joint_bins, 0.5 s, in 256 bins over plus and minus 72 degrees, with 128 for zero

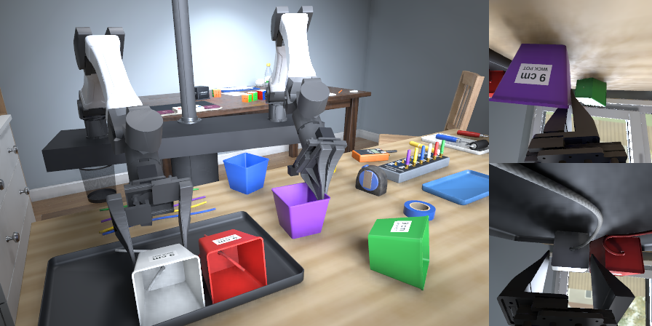R joints 16 57 79 -15 99 6, 683 -151 53, 86 7 -51, -8 100 0, 75. L joints 14 43 100 -15 97 15, 610 172 66, 79 -8 -60, -1 99 -14, 1. Camera 1145 -143 364, -90 26 -34, 29 96 -3

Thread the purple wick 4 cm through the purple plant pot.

130 111 153 123 128 126 255 128 125 120 149 113 147 0
